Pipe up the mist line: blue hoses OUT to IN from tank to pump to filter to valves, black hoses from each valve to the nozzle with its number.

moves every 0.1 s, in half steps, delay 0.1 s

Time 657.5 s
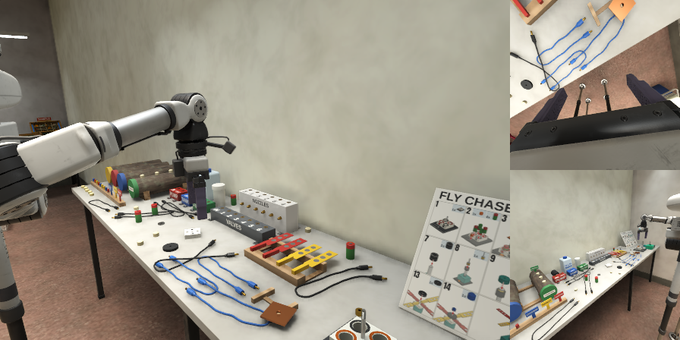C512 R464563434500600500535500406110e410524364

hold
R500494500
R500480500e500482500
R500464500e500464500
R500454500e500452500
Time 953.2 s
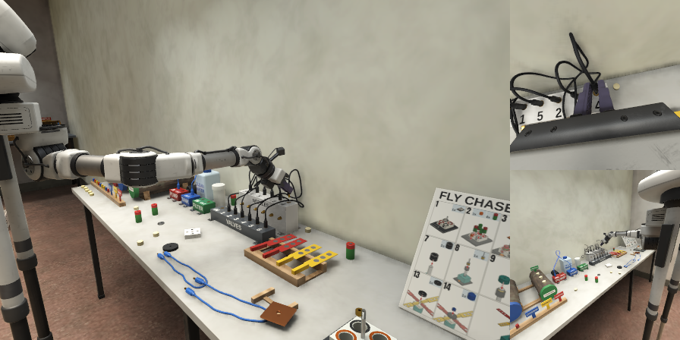C512 R528585545559566546562500421013e425542460

hold
R499510506502500500500
R497520508504500498500
R497524508
R500520502
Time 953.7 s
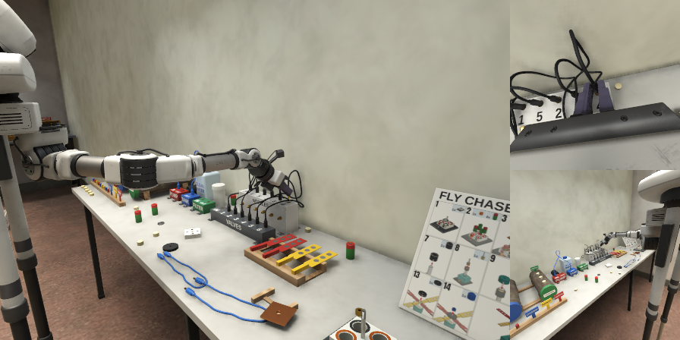C512 R528588547560565547562501421013e424544460

R500514500
R500512500
R500510500
R500512500
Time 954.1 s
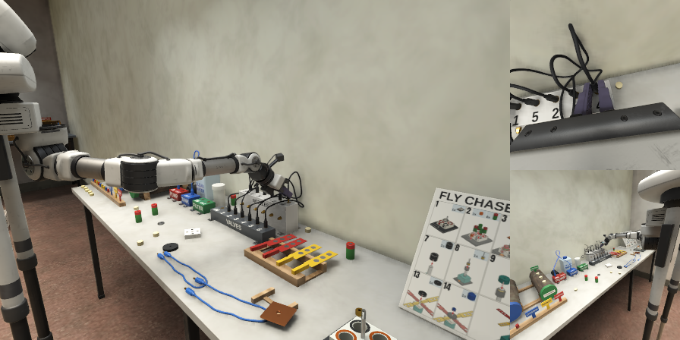C512 R528591547560565547562501421013e424546460

R500512500
R500514500
R500512500498500502500
R500512500
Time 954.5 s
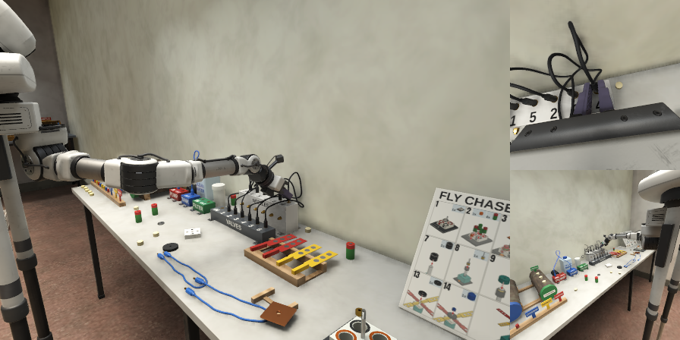C512 R528591547560564548562500421013e424547460

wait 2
R498522500496500504500
R498534500497500506500
R498544498495500507500
R498550498495500509500
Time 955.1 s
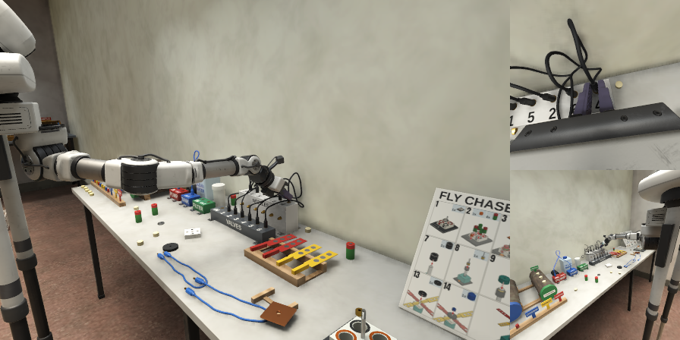C512 R528593547560564547562500421013e425548460

R498556498
R498558498493500511500
R498558498491500511500
R498550498
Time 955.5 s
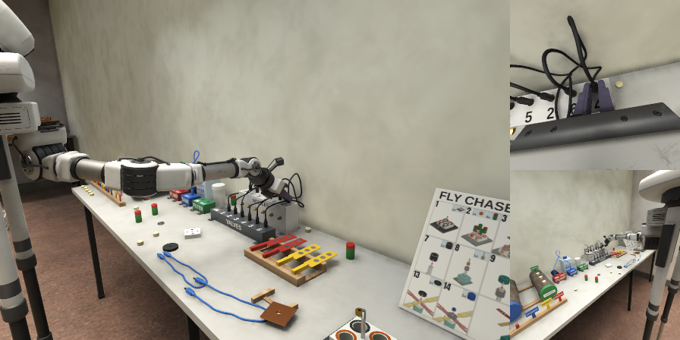C512 R528594547560564548562500421013e425549461

R498536498495500509500e505494509
R498520500497500506500e502490504
R498508500496500504500
R498500500498500502500
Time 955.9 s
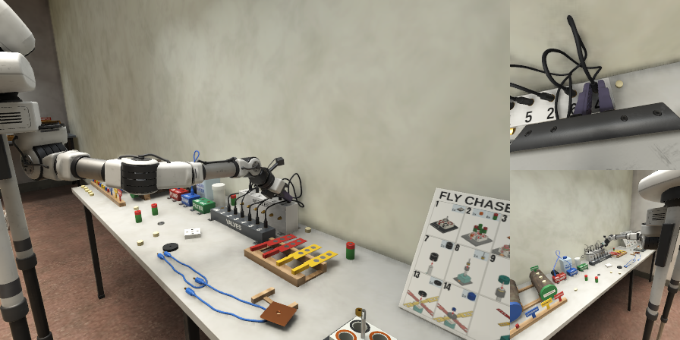C512 R528594547560565547562500421013e425547460

R498498500
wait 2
R498498500500500502515
R498500500
hold
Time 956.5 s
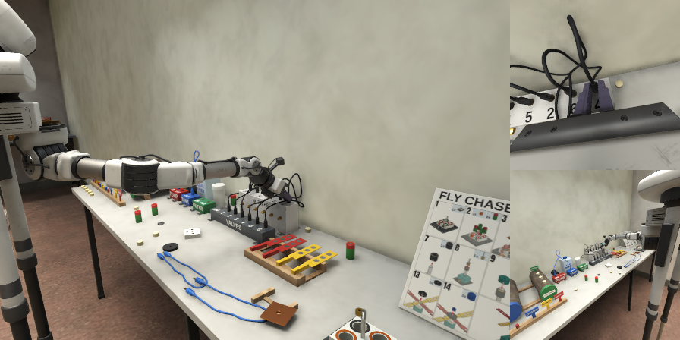C512 R528594547559565547562501421013e425547460

R498502500
R500502498
R500498498
R489486489498500500500
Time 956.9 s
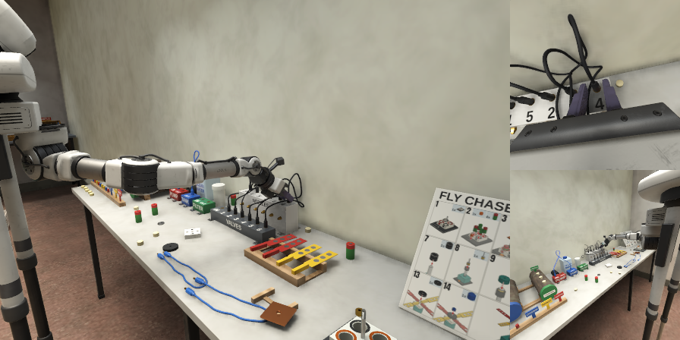C512 R528594547559565547562501421028e424547460

R476472481
R460456466496500502500
R447448458495500507500e473456443
R435444447489500513500e472440447
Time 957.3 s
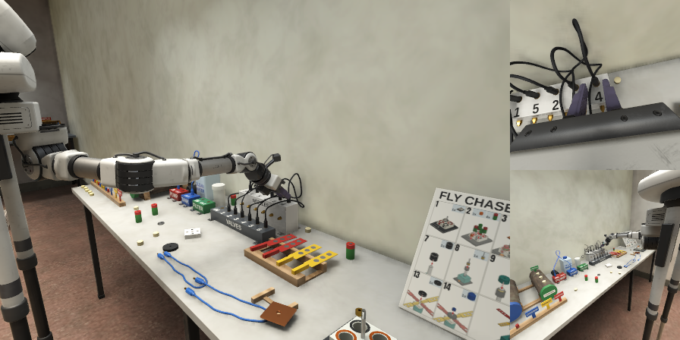C512 R522587542559567546562500421028e421541452

R427448442484500522500e468434451
R420452439479500529500e472434463
R418458437477500531500e472436471
R418458435475500531500e471432475
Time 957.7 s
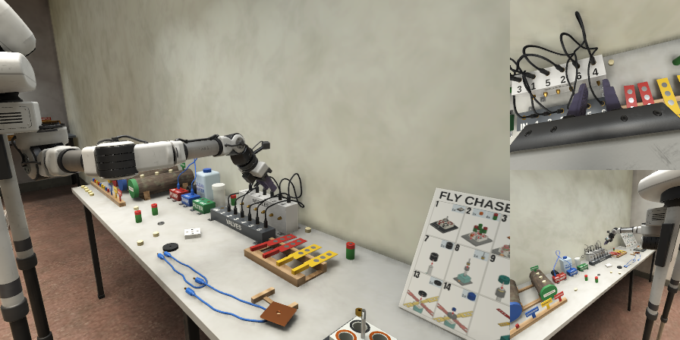C512 R507577530548580537562500421028e415528443

R416458435475500531500e469438477
R416456435477500531500e470440481
R416458437477500531500e468446482
R425462440483500524500e467456480
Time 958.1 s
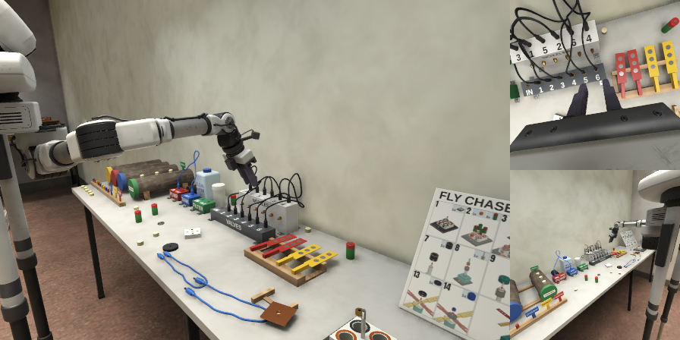C512 R491569517530592524561500421028e408516439

R436468451488498518500e467468478
R453476463493498511500
R469484475
R484492488498500502500
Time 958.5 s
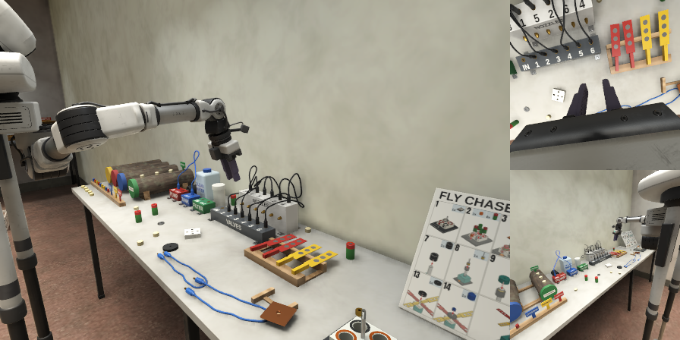C512 R479563508521596516562500422028e402512434

hold
hold
hold
B500499496
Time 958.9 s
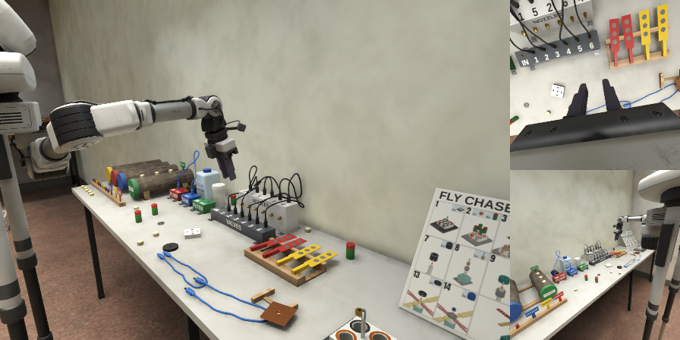C512 R478562507520597516562500422028e402511434

B499494486
B497487471
B496480455
B494474442
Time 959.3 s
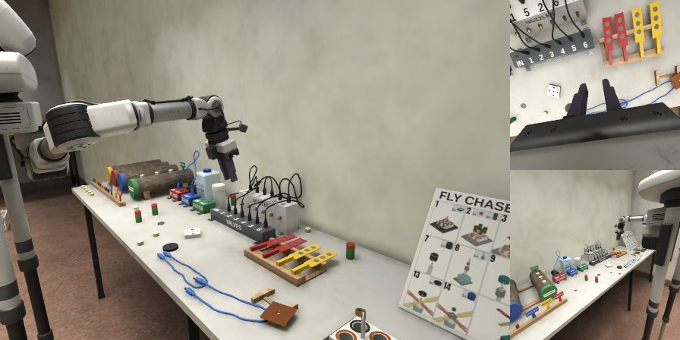C512 R481562494521597514558500418028e401511422

B493470433
B493468428
B493467426
B493468428
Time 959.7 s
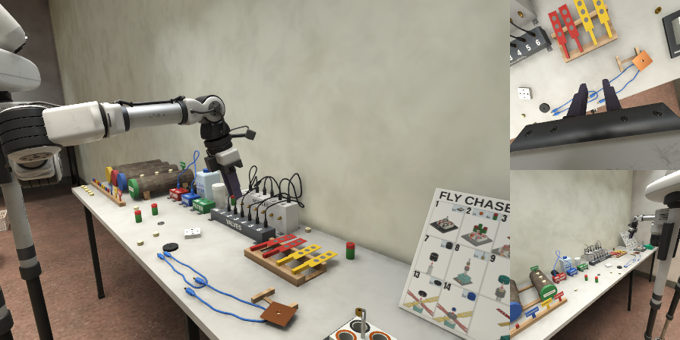C512 R486562445523597511541500409028e393511389

B493471434
B494475443
B496481456
B498488472
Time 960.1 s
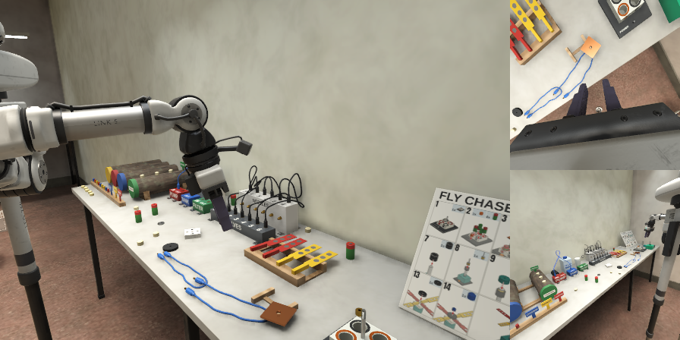C512 R482562399525597506525500403028e382511362

B499495488
hold
hold
hold
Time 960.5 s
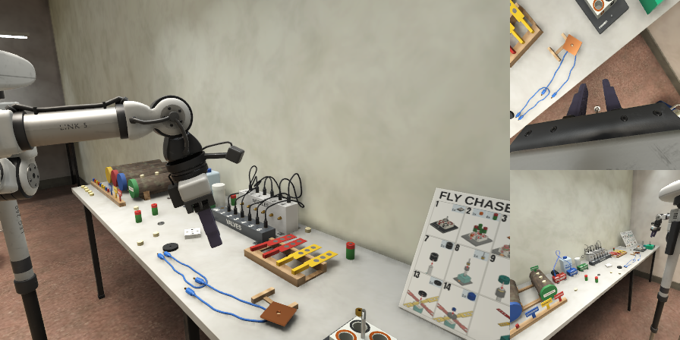C512 R480562391525597506521500402028e380511359

hold
hold
hold
R496510517500502502506
R492524535498504504500
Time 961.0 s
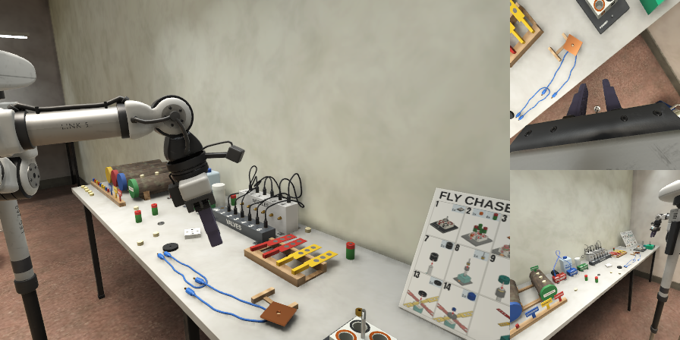C512 R480562391525597505521500402028e380511359

R490536552497512512500
R489540558497518523500e551500520
R489538558497524529500e565516523
R488534554497526530500e565514527
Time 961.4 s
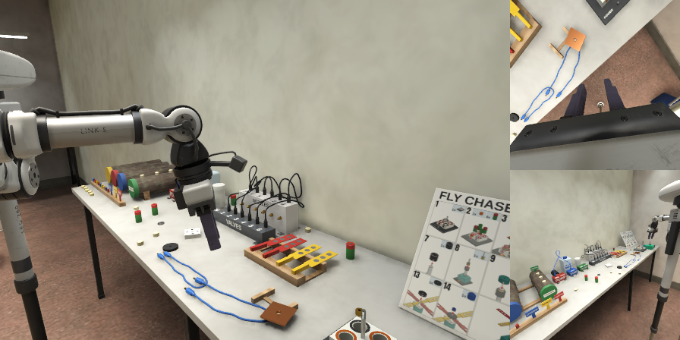C512 R478570401514599502512500401034e389512362

R490532550499526530500
R489530548499526530500
R489532548501526530500
R489532548503526530500
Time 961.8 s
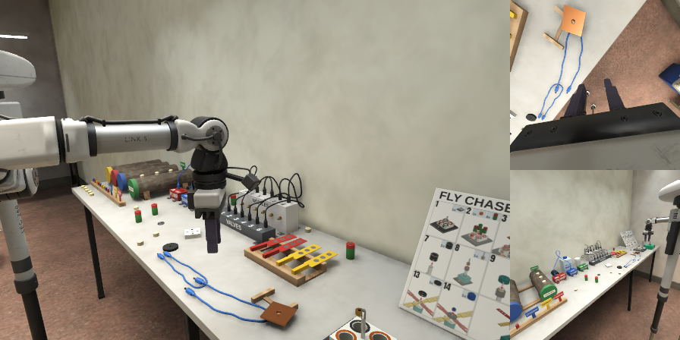C512 R476576411494600500493500400034e401514369

R489532548505526530500
R489532548505526530500e546518531
R489532546507526529500e542512531
R491532547509526529500e538514530
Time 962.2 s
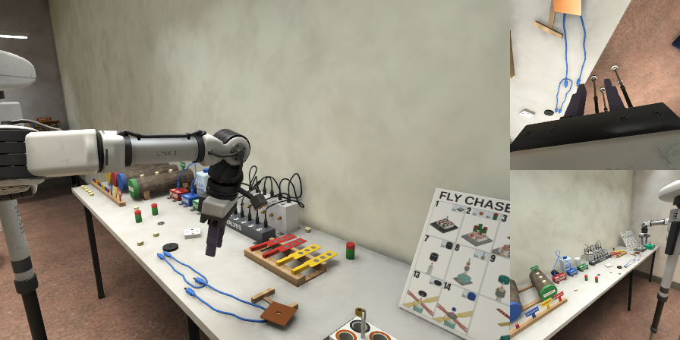C512 R474583421473596507475500403034e411518375

R491532545511526529500e535534522
R489534546511526529500e528540517
R489536546511528527500
R489536546513526527500
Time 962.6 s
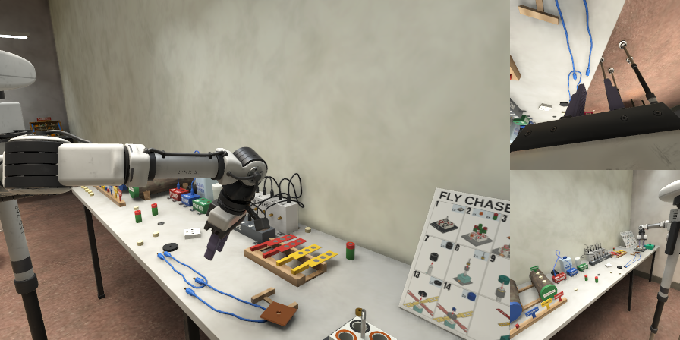C512 R472589430457588520458500409034e417525379

R489538546515526526500
R491540545517526524500
R490548550516524520500e508570501
R488554554514520516500e509566505
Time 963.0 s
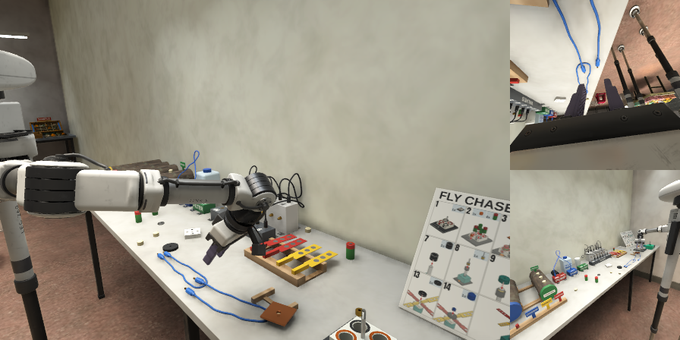C512 R470597439448576538442500419034e420537380

R489552548509512511500
R492542535
R496522519
hold
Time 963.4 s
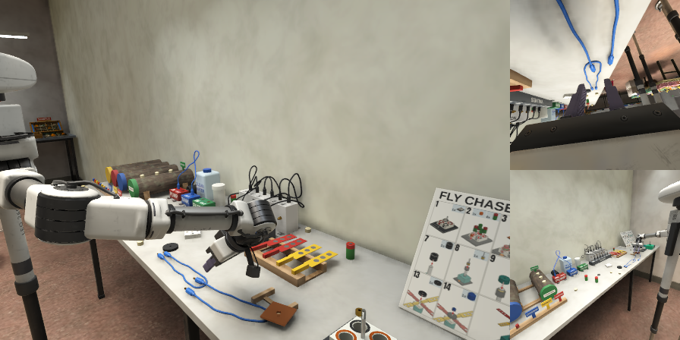C512 R468606448445570545436500423034e421545381

hold
hold
R500500500
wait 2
R487508512500500500487
R473518523
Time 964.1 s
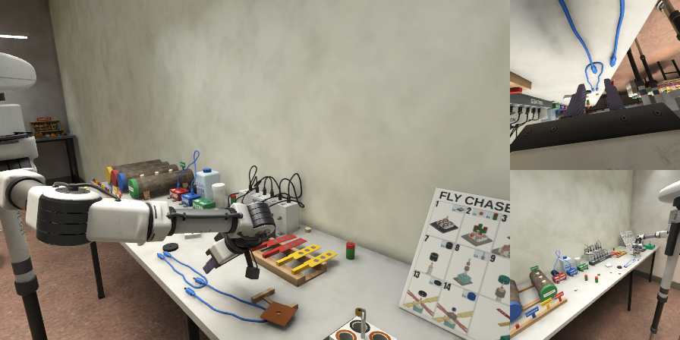C512 R468607448446571545436500423034e421545381

R458528535
R454534540
R458538537500498500500
R469540528e498516500
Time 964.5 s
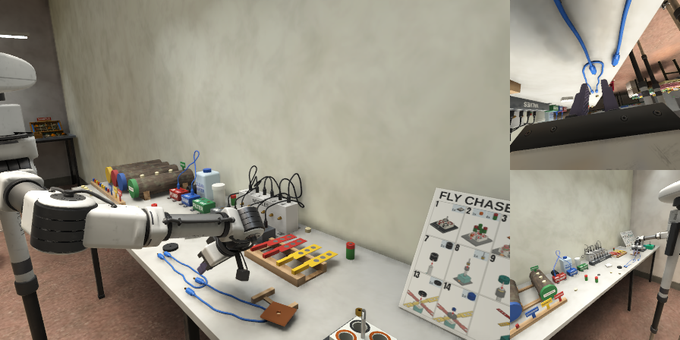C512 R459613456446571545436500423021e419549379

R480536516e500512502
R489532507
R496524502
R500518500
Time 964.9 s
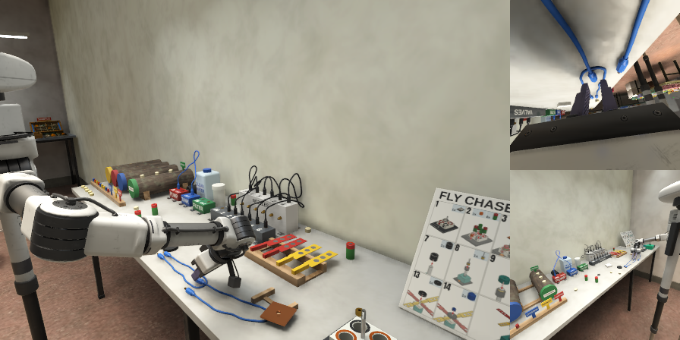C512 R456620458445571545437500423021e419552380

hold
hold
hold
R500500500500500500479
hold
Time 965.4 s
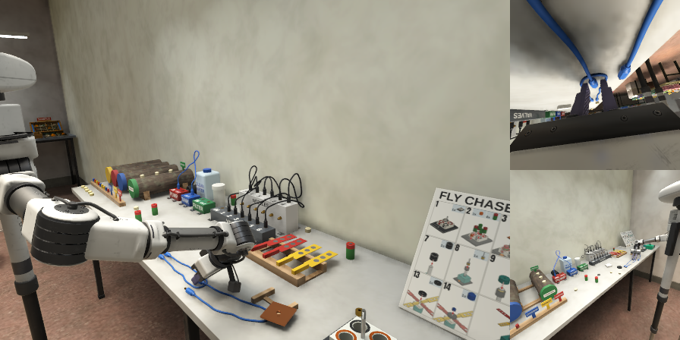C512 R456622458445571545437500423021e419552380

hold
hold
hold
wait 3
R498480502
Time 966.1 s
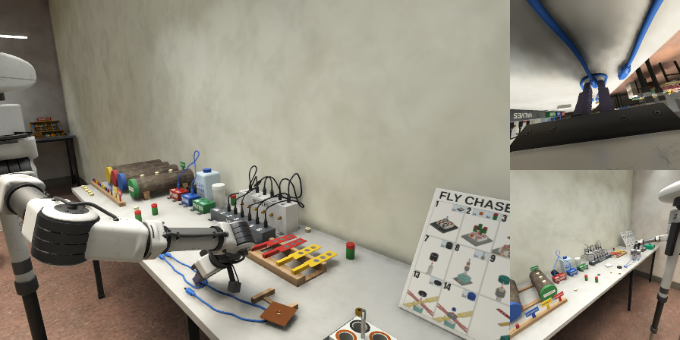C512 R456622458445571545437500423013e419552380

R493458507
R485432514498498498500e492456487
R478416517495496495500e495440489
R476408519490492487500e493422491
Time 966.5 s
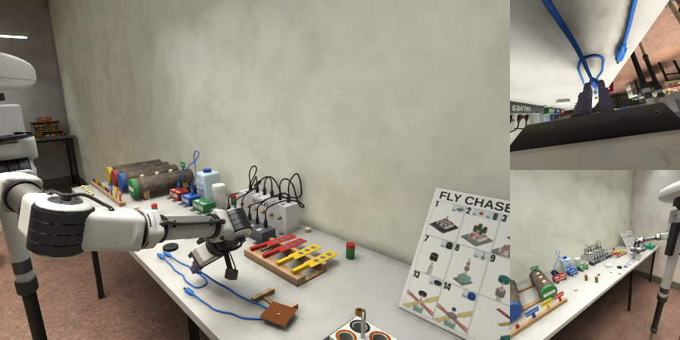C512 R453610461446573543438500422013e418545378

R474410517484490480500
R477422509481486474500
R482432502480486470500
R487438495480486470500
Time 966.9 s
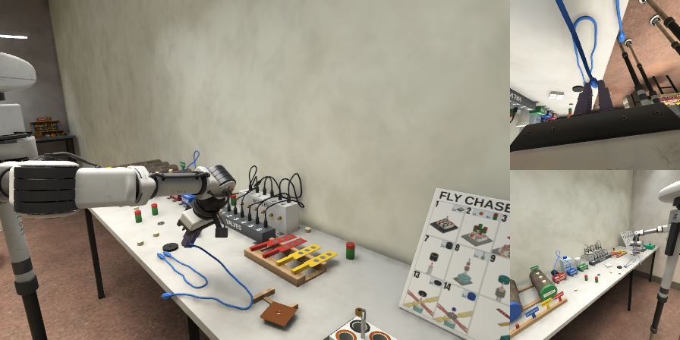C512 R448594463457585529444500417013e416528377

R489440493480484470500e481414506
R489440489480484470500e478428505
R488440487482484468500e475454495
R490442485484486468500e475472489
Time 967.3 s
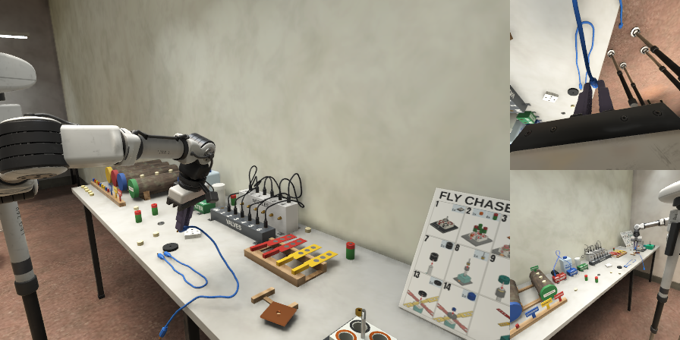C512 R446581461475596513454500411013e412514378

R490442485484486468500e478488484
R490442485484484468500e484502486
R490442485486484465500e480494486
R492442485486486465500e473474489
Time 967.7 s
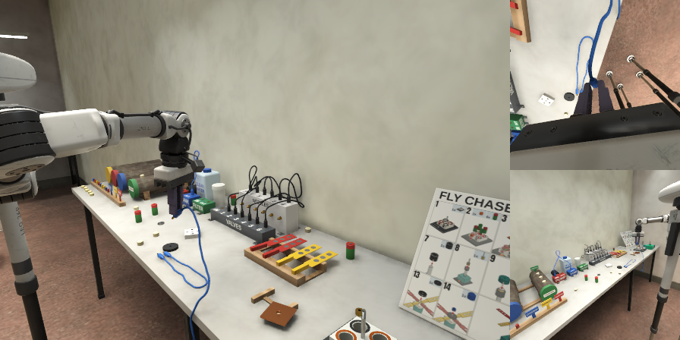C512 R444570458497600501464500407013e408512375

R490440485486486465500e475478489
R490442487488484467500e481494488
R493442489490484467500e478492486
R495442489490486465500
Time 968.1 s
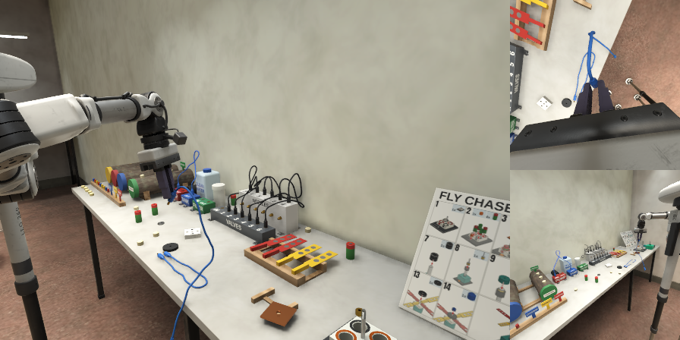C512 R442558455522597494474500404013e403509372

R493440491490486463500
R493440495492486465500
R496438496494484464500
R500438498494484464500
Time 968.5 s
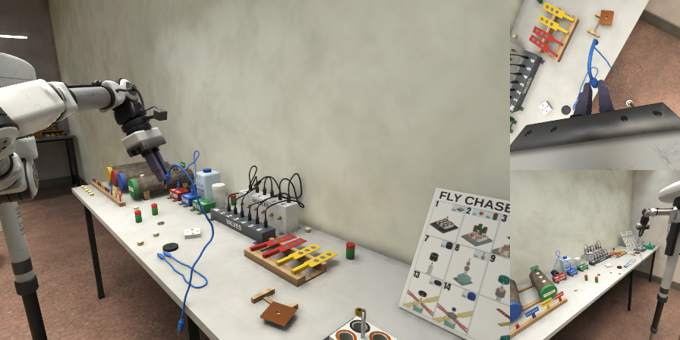C512 R441545454546588492484500401013e396504370

R500434500496486464500e466486488
R500422504496486464500e469484492
R503408508498486468500e475484495
R505398511499492478500e489476507
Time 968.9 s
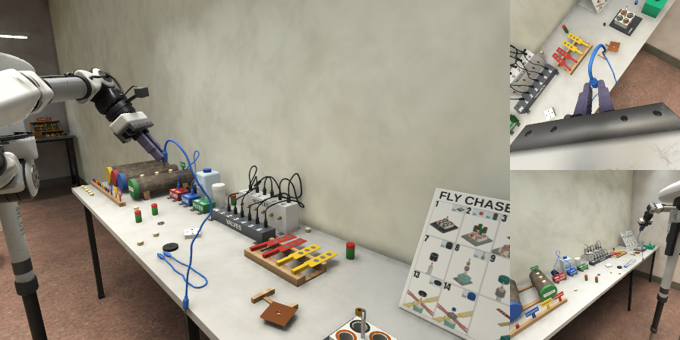C512 R441530454567574496494500400013e390501368

R508400513499496488500e498466518
R506416513e503466522
R505436509e502474518
R503464506e501486510
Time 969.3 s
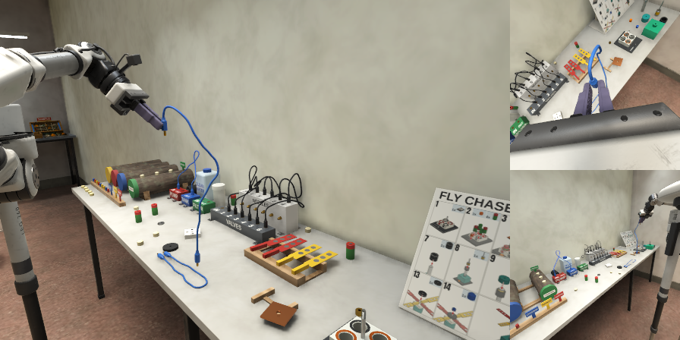C512 R442513457571571497496500400013e390495372

Re500494504
hold
hold
hold
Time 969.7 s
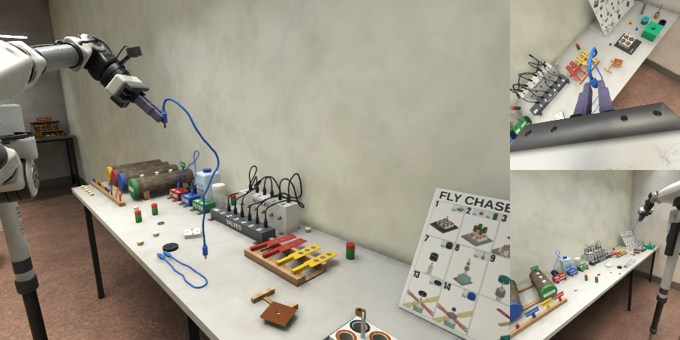C512 R442511457571571497496500400013e390494372

hold
hold
hold
B498504502
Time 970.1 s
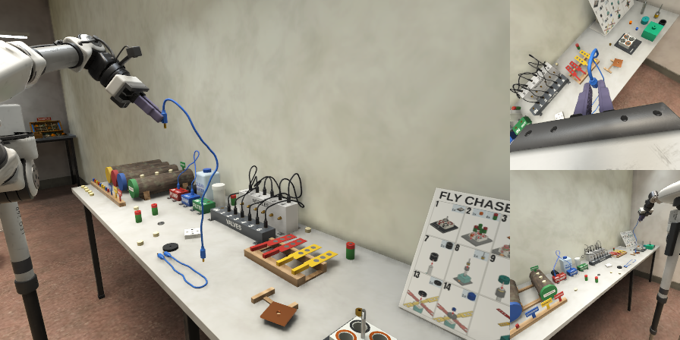C512 R443511457571571497496500400013e390494372

B496509506
B493515510
B490520513
B487526516
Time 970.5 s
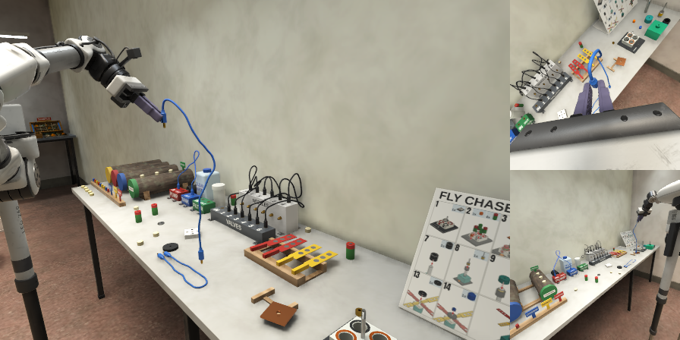C512 R439511465571571499498500400013e389495380

B485530520
B483535523
B481538525
B479541526
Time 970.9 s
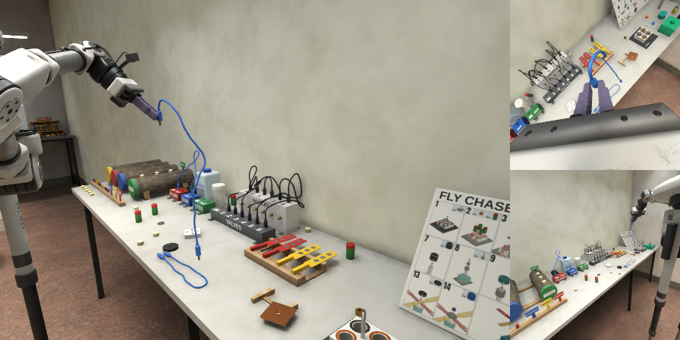C512 R430511487571571503504500400013e384495399

B478543528
B477544529
B477545530
B477545529
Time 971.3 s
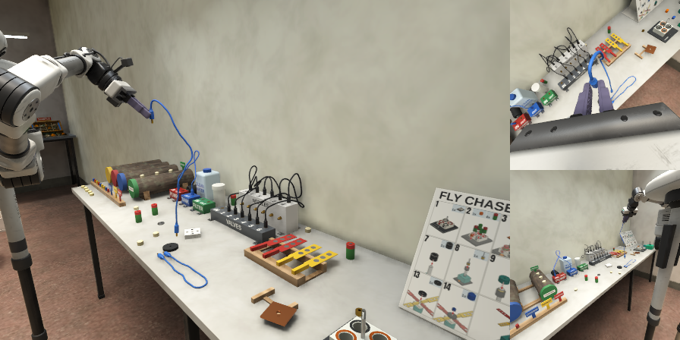C512 R415511515570571508512500401013e377494423

B478544528
B479541527
B480538526
B482535523
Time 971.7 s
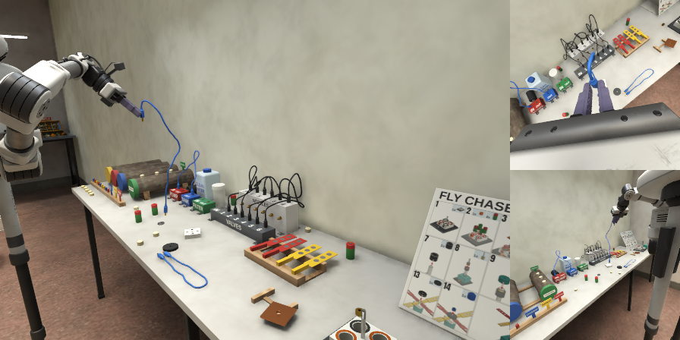C512 R398511541569571514520500402013e368494446

B484532520
B487527517
B490522515
B492516511
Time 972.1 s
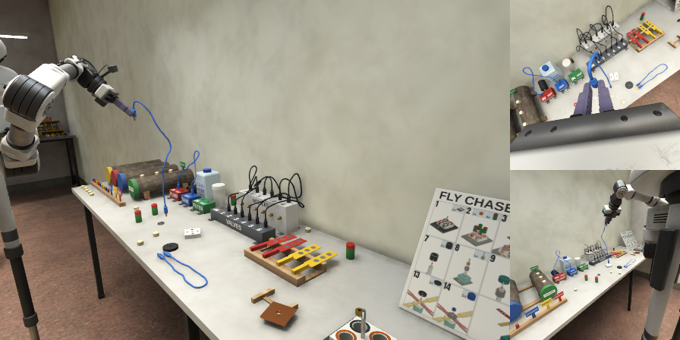C512 R386511557569571517525500403013e361494461

B495510507
hold
hold
hold
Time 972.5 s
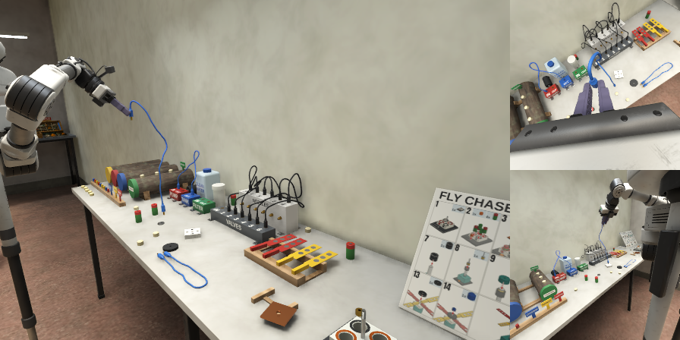C512 R384511561568571518526500403013e359494464

hold
hold
hold
hold
